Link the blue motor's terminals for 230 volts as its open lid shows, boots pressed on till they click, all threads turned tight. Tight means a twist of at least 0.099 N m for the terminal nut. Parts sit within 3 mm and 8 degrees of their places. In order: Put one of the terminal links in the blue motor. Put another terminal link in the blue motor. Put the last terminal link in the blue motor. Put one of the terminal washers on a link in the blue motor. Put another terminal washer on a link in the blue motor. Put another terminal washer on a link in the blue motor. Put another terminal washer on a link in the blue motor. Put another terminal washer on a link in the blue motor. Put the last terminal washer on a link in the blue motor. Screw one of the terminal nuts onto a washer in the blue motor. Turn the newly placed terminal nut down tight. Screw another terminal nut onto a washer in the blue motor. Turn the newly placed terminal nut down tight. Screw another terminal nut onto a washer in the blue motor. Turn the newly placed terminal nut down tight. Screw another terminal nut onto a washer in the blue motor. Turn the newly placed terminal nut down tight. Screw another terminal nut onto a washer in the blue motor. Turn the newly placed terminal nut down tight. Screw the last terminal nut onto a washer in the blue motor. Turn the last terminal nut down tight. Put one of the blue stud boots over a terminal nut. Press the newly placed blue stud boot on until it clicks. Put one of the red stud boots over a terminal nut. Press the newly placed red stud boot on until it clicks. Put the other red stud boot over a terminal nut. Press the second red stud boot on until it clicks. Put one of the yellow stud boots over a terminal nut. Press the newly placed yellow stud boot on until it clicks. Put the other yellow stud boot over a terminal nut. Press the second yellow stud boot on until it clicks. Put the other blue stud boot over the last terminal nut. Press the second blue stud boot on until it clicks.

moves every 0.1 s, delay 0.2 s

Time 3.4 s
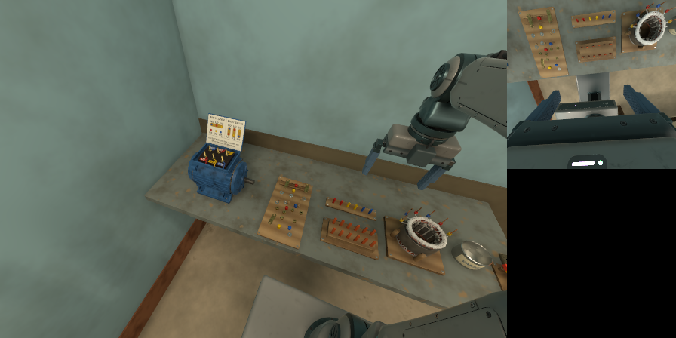C546 R583586329500600500592500462110e548516250

hold
B500500503
B500500510
B500500521
B500500533
R499500500 B500500543
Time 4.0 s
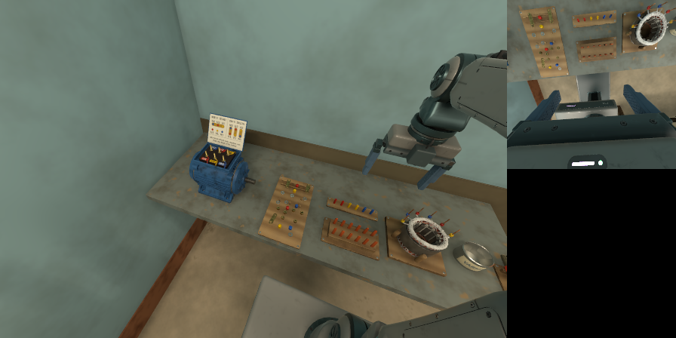C546 R583586329500600500592500462110e548516250

B500500552
B500500560
B500500567
B500500573
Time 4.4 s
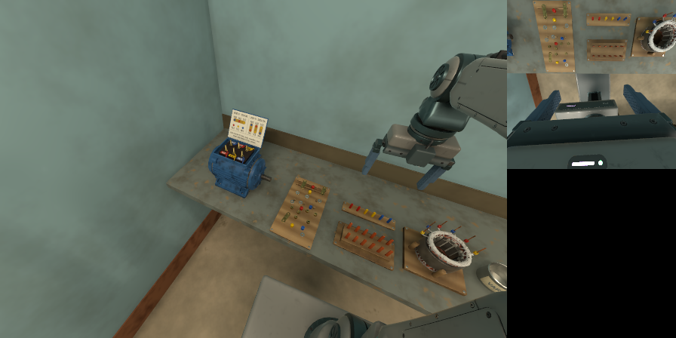C546 R583586329500600500592500462110e548516250

R499500500 B500500578
B500500582
B500500585
B500500587
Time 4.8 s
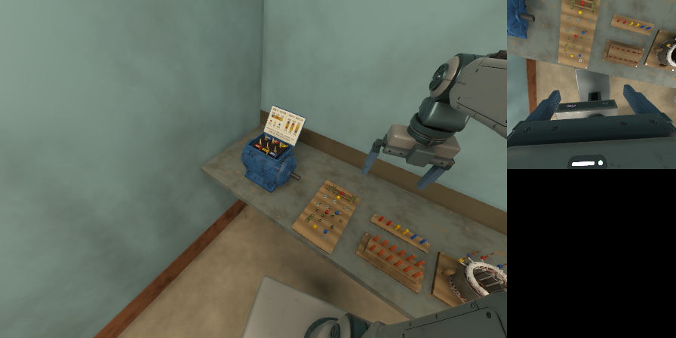C546 R583586329500600500592500462110e548516250

B500500587
B500500585
B500500581
B500500576
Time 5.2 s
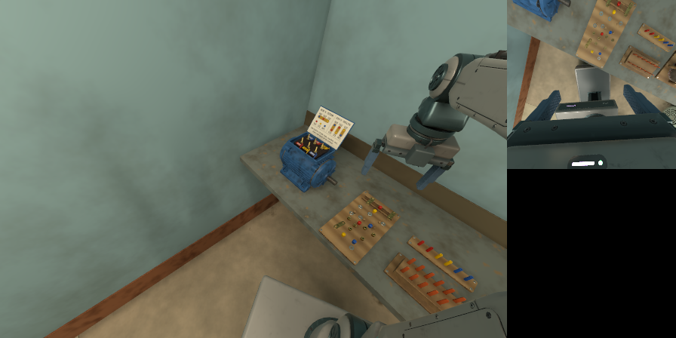C546 R583586329500600500592500462110e548516250

B500500571
B500500564
B500500556
R501500500 B500500547
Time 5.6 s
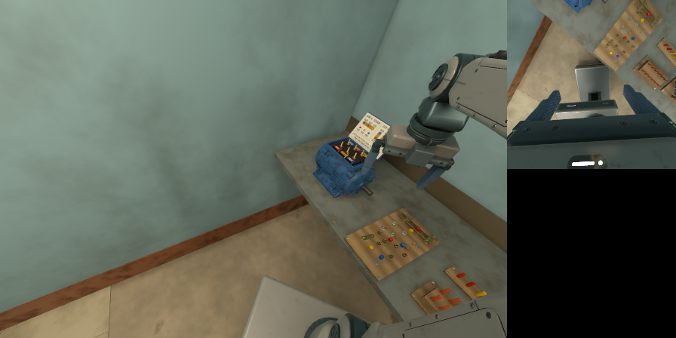C546 R583586329500600500592500462110e548516250

B500500538
B500500528
B500500517
R501500500 B502500506
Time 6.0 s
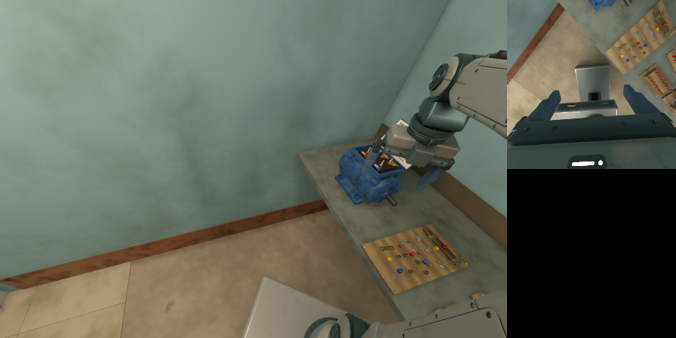C546 R583586329500600500592500462110e548516250

B511500500
B525500498
B535500499
B534500499
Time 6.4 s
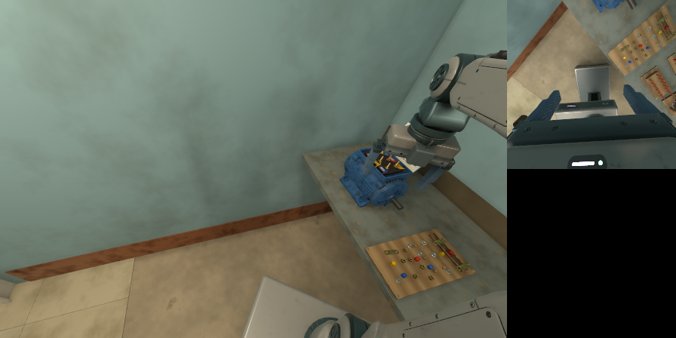C546 R583586330500600501592500462110e548516251

B521500500
R499498497
hold
hold
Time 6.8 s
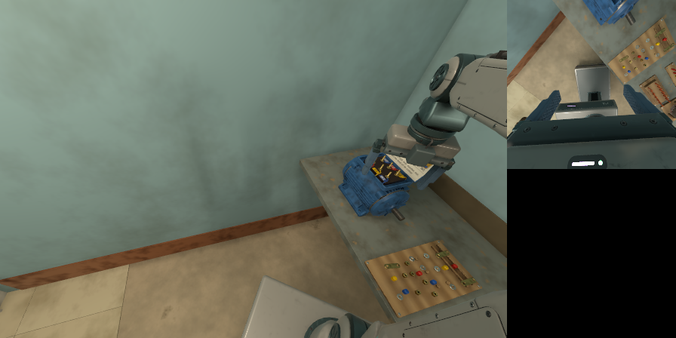C546 R583586329500600500592500462110e548516249

hold
hold
hold
R504505498500502500460
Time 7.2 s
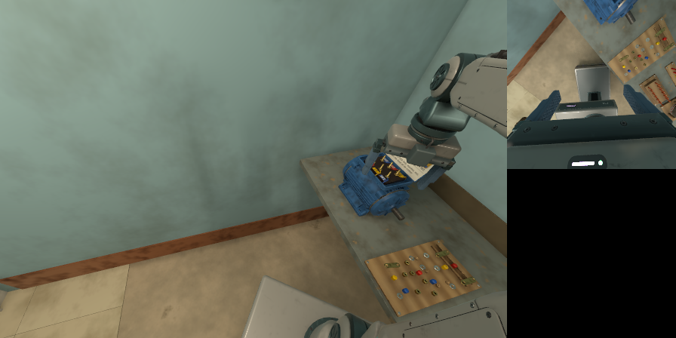C546 R583586329500600500592500462110e548516250

R509511496500504500460
R516520492500507500460
R522527490500509500460
R528534487500512500468
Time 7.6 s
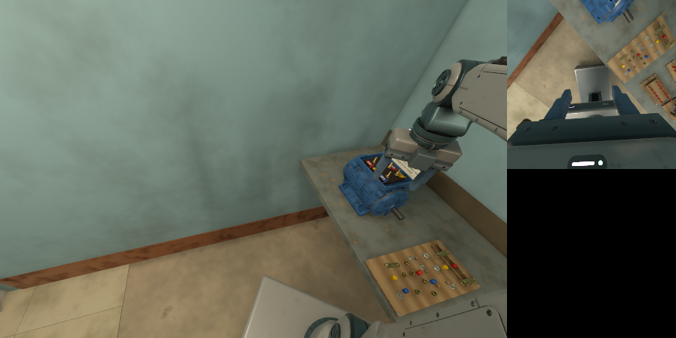C546 R587590328500600501590500457056e549516250

R532538486500514500500
R533540485500516500500
R532541485500517500500
R531542486500519500500
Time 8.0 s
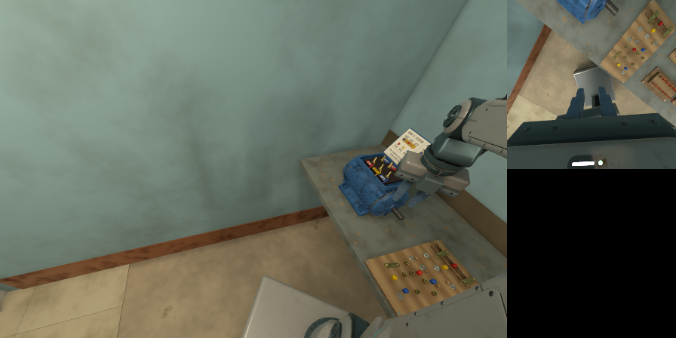C546 R599606323500600500580500441024e552516255

R529543486500519500500
R528544487500520499500
R526545488500520499500
R523547489500520500500
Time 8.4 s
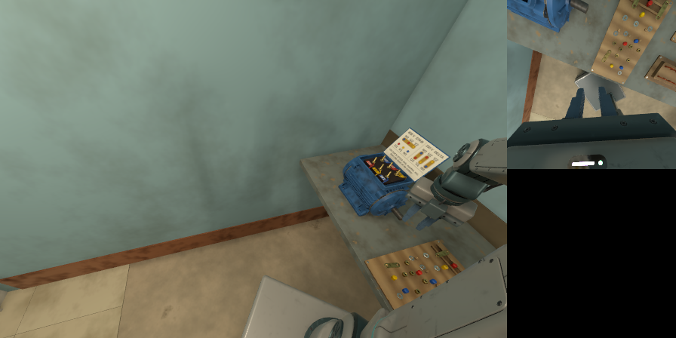C546 R611623317500600500561500421024e560518263

R521548490500520500500
R518550491500519499500
R515551493500518499500
R511551495500516500500
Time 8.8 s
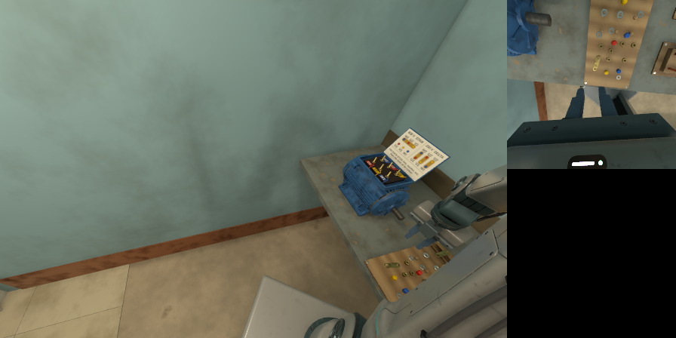C546 R620643313500600500536500407024e572522275

R509550496500515500500
R506544497500513500500
R503536498500511499500
R501526499500508499500
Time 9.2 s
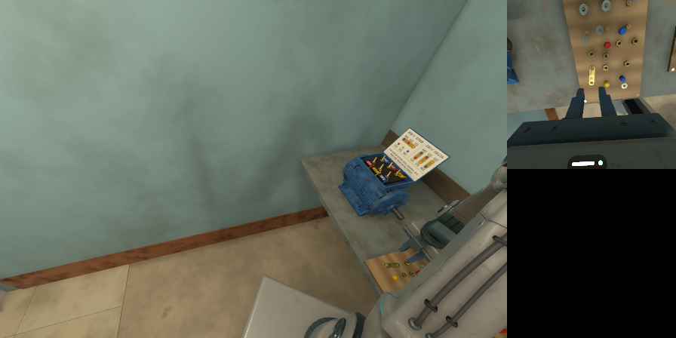C546 R624664311500600500516500401024e584531287

R500517500500505500500
R500508500500503500500
R500503500
hold
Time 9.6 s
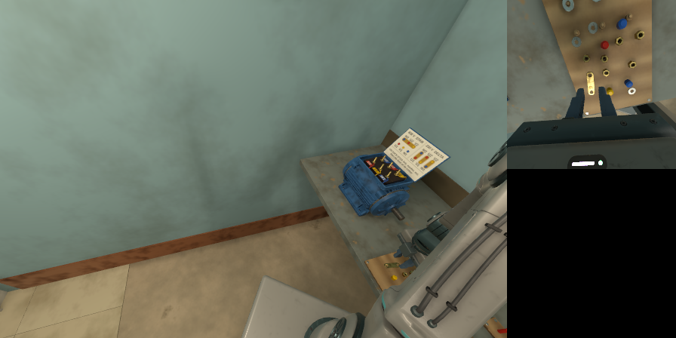C546 R625672311500600500507500400024e589536291

hold
R500507501
R499514501
R499520501
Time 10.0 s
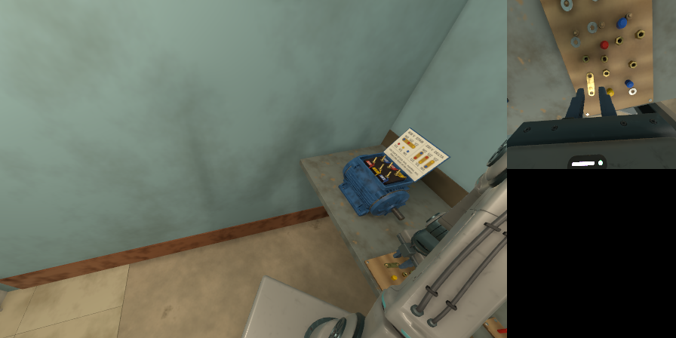C546 R625673311500600500507500400024e589536292

R499520501
R499516500501500500500
R500511500
hold
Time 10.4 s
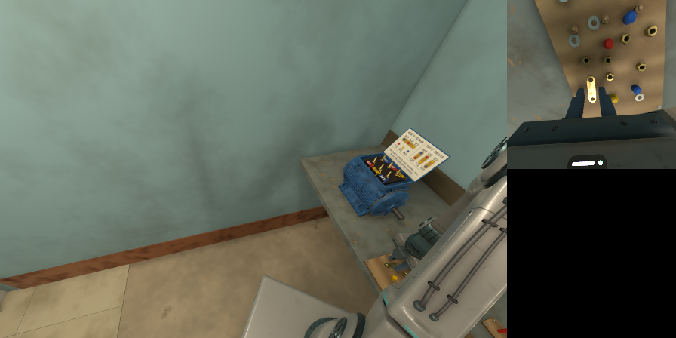C546 R624681311500600500507500400024e594541295

R500502500
hold
R500500500500500500476
hold
hold
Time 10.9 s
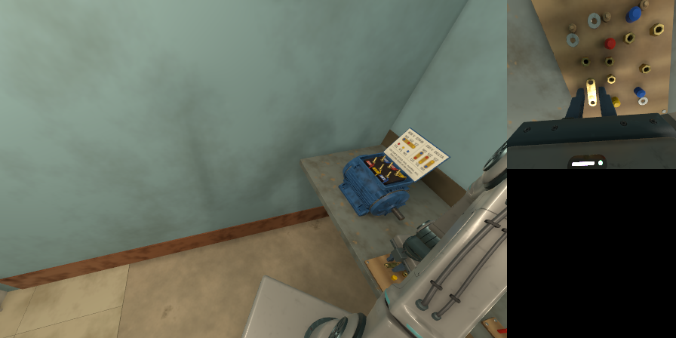C546 R624682311500600501507501400024e595542295

hold
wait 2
R500492500
R500483501
R500471503
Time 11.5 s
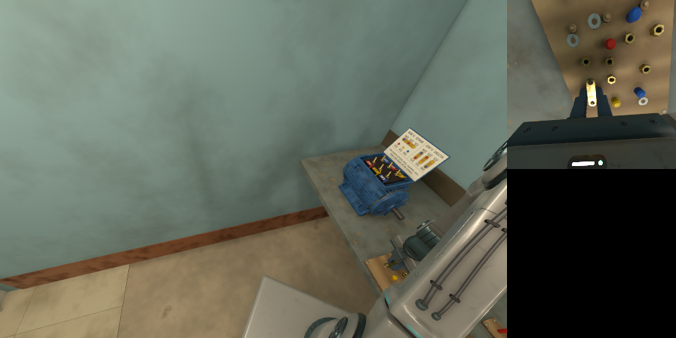C546 R624682311500600500507500400015e595542295

R500461507
R501453513
R501449519499499500500
R501450525499498500500
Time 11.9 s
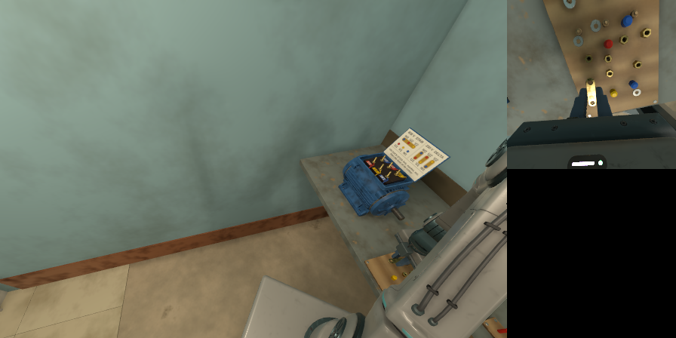C546 R624669313500600501507501400015e584533290

R501452530500498500500
R502455534500498501500
R502458538500497501500
R502462543500497500500
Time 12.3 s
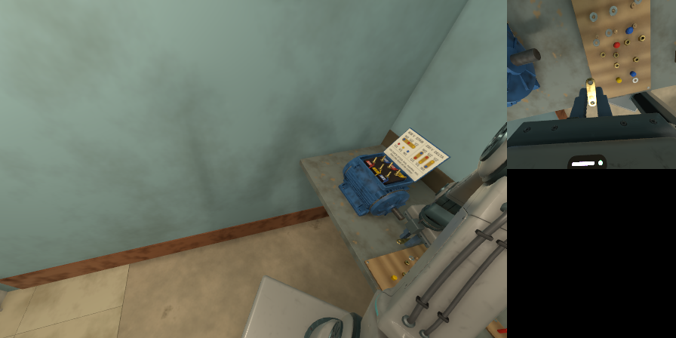C546 R625648324500600500509500400015e575527286

R501466545500497500500
R502469547500497500500
R503472549500496500500
R503476552501496500500
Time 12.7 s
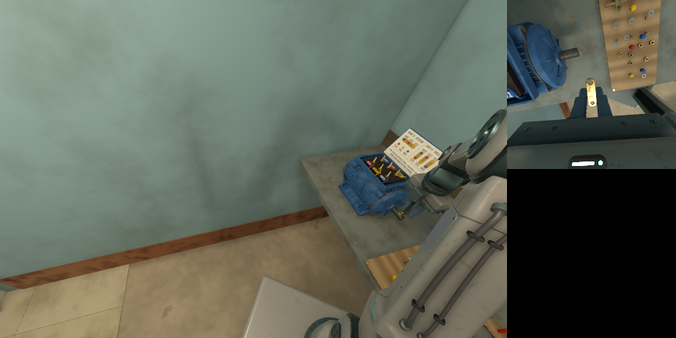C546 R625633341500600500513500401015e572529290

R502480554501496500500
R502484555500496500500
R502487555500497500500
R503493556501497500500
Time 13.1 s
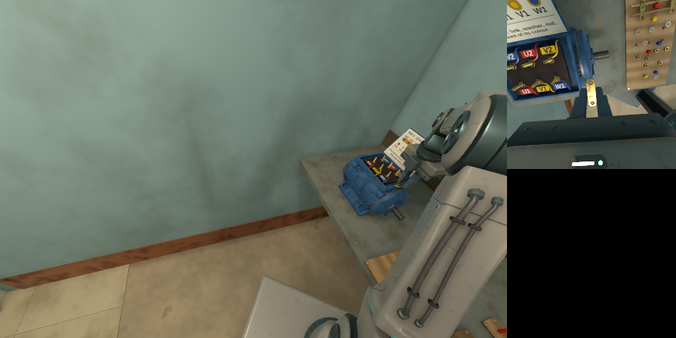C546 R626623363500600500519500402015e575536301

R503497555501497500500
R502503549
R502506540501498499500
R501507528501498499500
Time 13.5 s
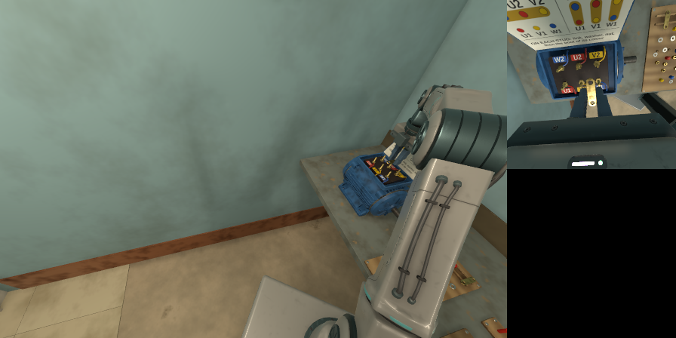C546 R627620385499600500523500403015e580550315

R501505519
R501503510
hold
hold
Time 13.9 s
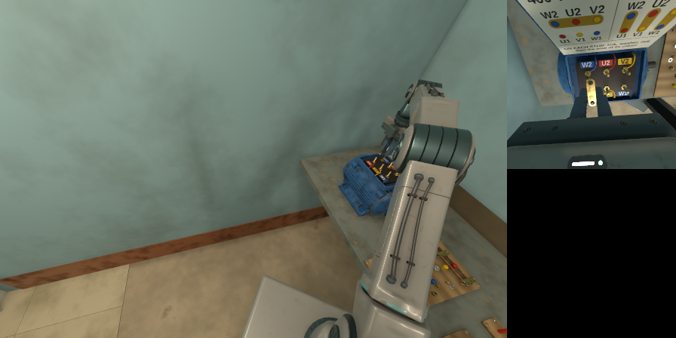C546 R627623396500600500525500403015e582559321

hold
R499504500
R498508499
R499509499
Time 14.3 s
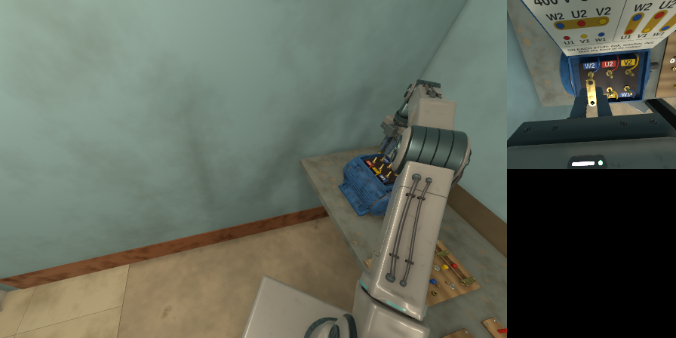C546 R627623397500600500524500403015e582559321

R500507499
R500504500
hold
hold
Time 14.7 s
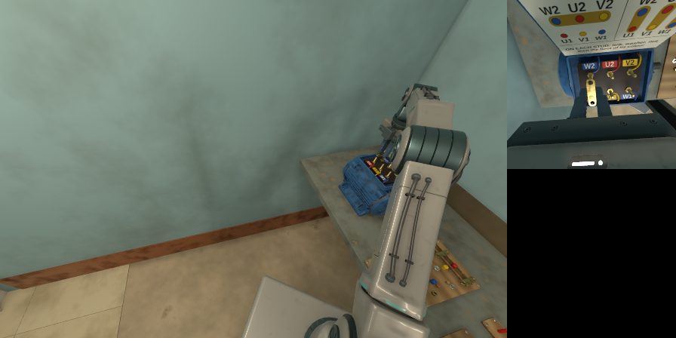C546 R627626396500600500524500403015e582559321

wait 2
R500502500
R500504500
R500506500
R500505500
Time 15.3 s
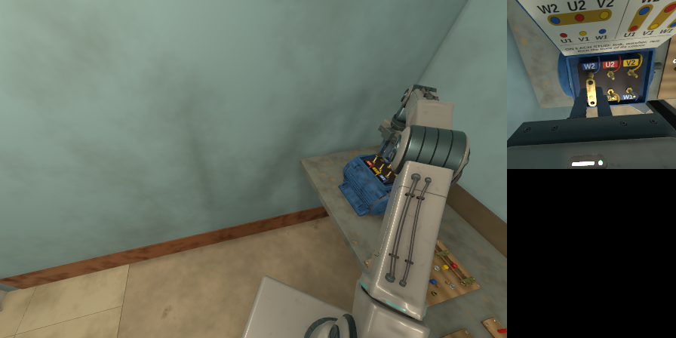C546 R627627396500600501524500403015e582559321

R500505500
R500505500
R500505500
R500505500
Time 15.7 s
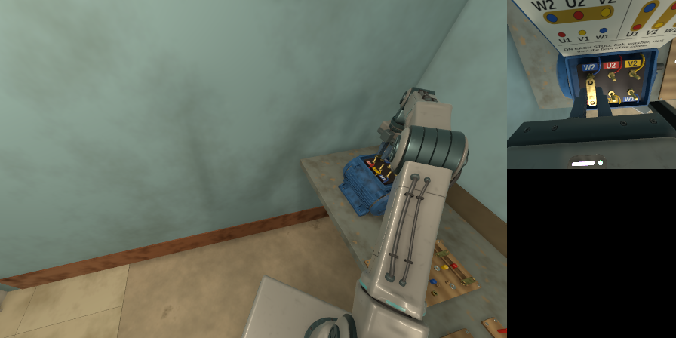C546 R627629396500600500524500403015e582559322

R500505500
R500505499
R500505499
R500505500
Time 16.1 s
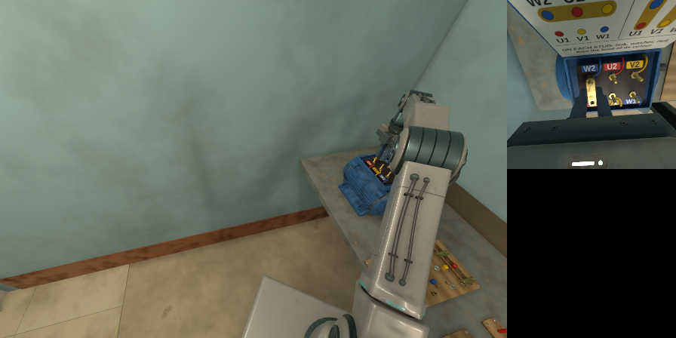C546 R627631396500600500525500403015e582560322

R500505500
R500505500
R500504500
R500504500
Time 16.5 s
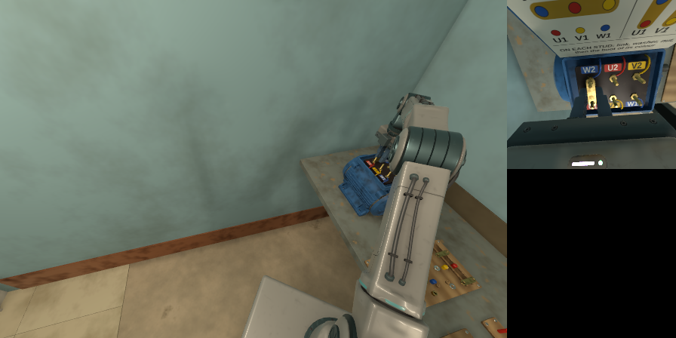C546 R627634396500600500524500403015e582560322

R500503500
hold
hold
R500501500500500500510
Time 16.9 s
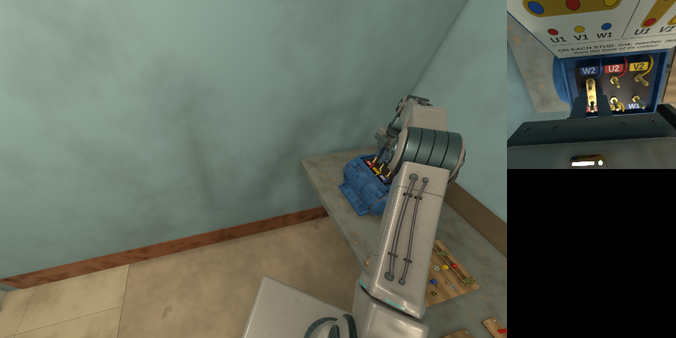C546 R627635396500600501525500403015e582560322

R500501500500500500508
hold
hold
hold
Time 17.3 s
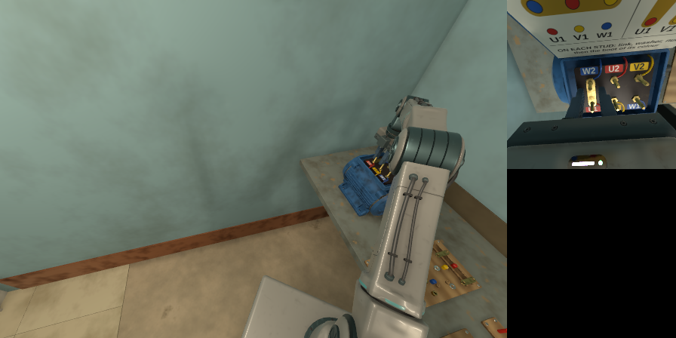C546 R627635396500600500525500403023e582560322

hold
R500492500
R501484499
R503472496
R506464491
R512461480
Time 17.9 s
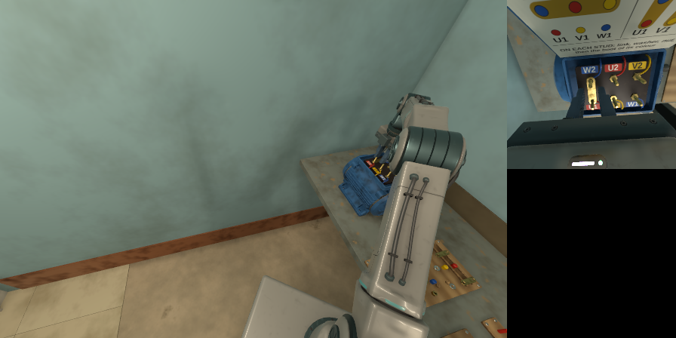C546 R627631396500600501525500403023e582559321

R519463469
R525470459
R528477455
R529486453
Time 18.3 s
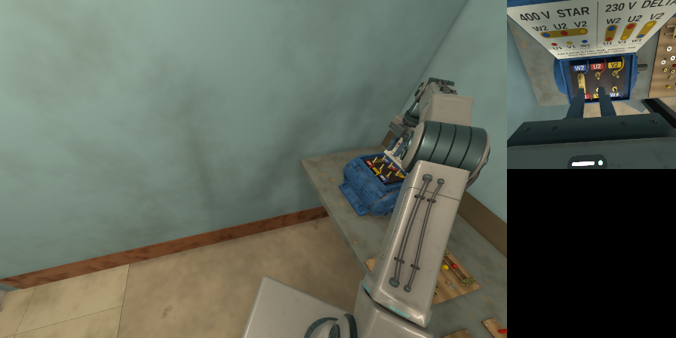C546 R634614385500600501525501403023e583550313

R529494453
R529502452
R529509452
R529516453
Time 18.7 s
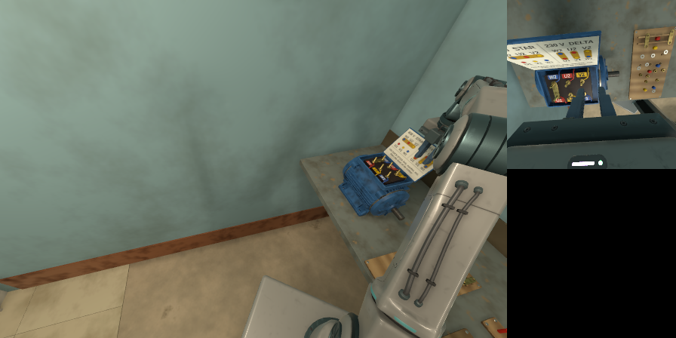C546 R645611368500600501524501403023e586541302

R528521455
R526526458
R525531460
R523536462
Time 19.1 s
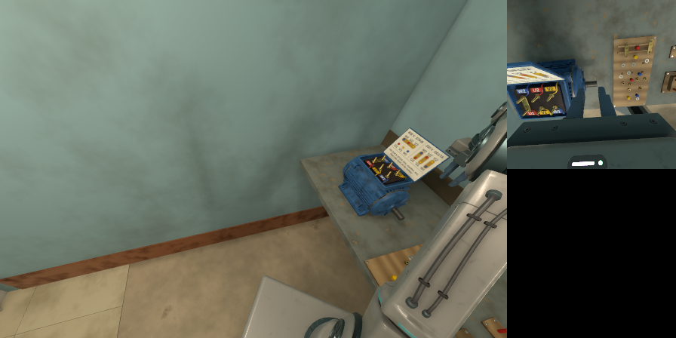C546 R656618349500600501525501403023e590539295

R522540465
R519543469
R517546472
R514549476
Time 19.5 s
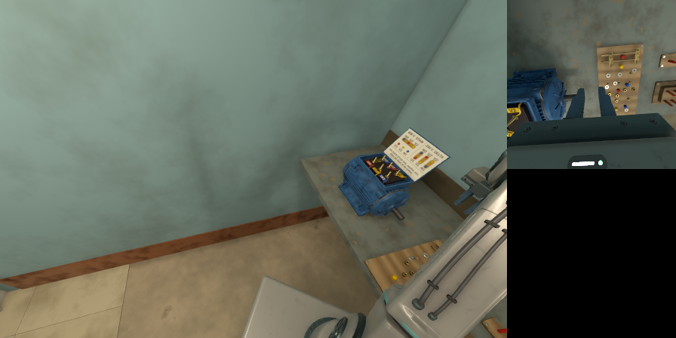C546 R666633334500600500525500403023e597542292

R512551479
R510552483500500500500
R507552487
R505547492
